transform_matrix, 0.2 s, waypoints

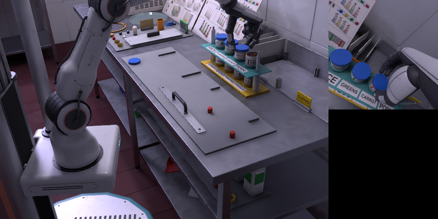R 682 394 157, 0 0 -100, 93 38 0, 55, tips 21 29 176, 33 104 178, 8 105 177, -15 61 80, -31 59 73. Camera 378 -976 722, -1 85 -53, 100 -2 -5
matrix: -0.379 0.926 -0.002 0.682 0.926 0.379 0.000 0.394 0.000 -0.002 -1.000 0.157; gripper: 0.055; thumb: 0.021 0.029 0.176; index: 0.033 0.104 0.178; middle: 0.008 0.105 0.177; ring: -0.015 0.061 0.080; little: -0.031 0.059 0.073

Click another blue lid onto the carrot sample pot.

matrix: -0.379 0.925 -0.001 0.667 0.925 0.379 0.000 0.401 0.000 -0.001 -1.000 0.183; gripper: 0.067; thumb: 0.022 0.023 0.176; index: 0.033 0.109 0.178; middle: 0.008 0.110 0.178; ring: -0.015 0.059 0.085; little: -0.030 0.057 0.077
